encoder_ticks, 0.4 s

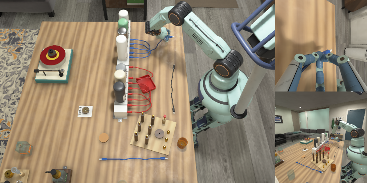R joints 43 56 86 133 -53 18, 248 -485 59, -55 -38 -74, -80 50 33, 0, tips 0 -4 145, -1 6 140, -13 3 142. Torso joints 285. Base. Camera 462 810 1469, 1 -50 -87, -100 0 0
2534,2685,3031,3561,1442,2256,0,0,-4,145,-1,6,140,-13,3,142,285,0,0,2048

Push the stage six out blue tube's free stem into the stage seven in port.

2547,2736,3003,3557,1451,2280,3,0,15,131,-3,-2,138,9,-5,128,285,0,0,2048
